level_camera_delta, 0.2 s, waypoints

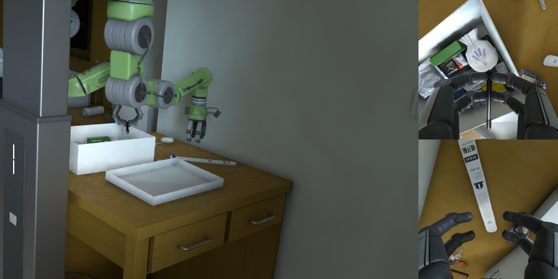R 0 515 1967, 2 100 4, -19 4 -98, 47, tips 18 -32 131, 18 31 131, -18 31 131, -18 -31 131. L -274 473 1924, 1 100 1, 99 -1 15, 3, tips 18 10 130, 18 -8 130, -18 -8 131, -18 11 131. Base. Camera 603, 3 25 97, 99 -11 0

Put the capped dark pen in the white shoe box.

R531523513497480501499t500501501i500501500m500500500r500500501 L486536483499514501497t500487491i500521485m500520485r500477484 B500500500
